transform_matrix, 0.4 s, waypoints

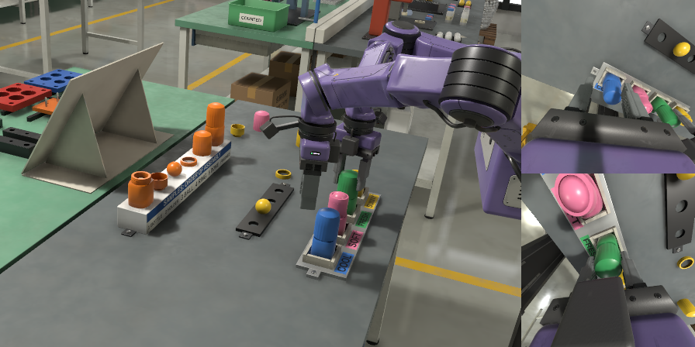R 393 1 95, 0 0 -100, 96 -27 0, 46. L 453 230 154, 0 0 -100, 21 -98 0, 52. Base. Camera 318 1276 682, 19 -88 -42, -96 -25 9
right matrix: 0.274 0.962 0.001 0.393 0.962 -0.274 0.002 0.001 0.002 0.001 -1.000 0.095; gripper: 0.046
left matrix: 0.978 0.207 -0.004 0.453 0.207 -0.978 0.000 0.230 -0.004 -0.001 -1.000 0.154; gripper: 0.052
base: 0.000 0.000 0.000

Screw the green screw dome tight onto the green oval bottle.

right matrix: 0.990 0.141 0.001 0.393 0.141 -0.990 0.001 0.001 0.001 -0.001 -1.000 0.093; gripper: 0.038
